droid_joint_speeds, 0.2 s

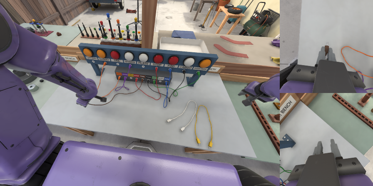R joints 117 98 70 113 -86 -96 85, 472 -544 184, 39 -32 -86, -64 -77 0, 29. L joints 159 -5 -7 140 -56 -30 145, 353 377 110, 8 50 -86, 99 -14 0, 12. Torso joints 740. Base. Head 7 56. Camera 120 9 624, 55 7 -83, 12 -99 0

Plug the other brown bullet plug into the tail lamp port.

[0.00, 0.00, 0.00, 0.00, 0.00, -0.01, 0.01, 0.69, 0.25, 0.20, 0.25, -0.07, -0.15, -0.16, -0.45, 1.00, 0.000, 0.000, 0.000, 0.00, 0.00, 0.00]
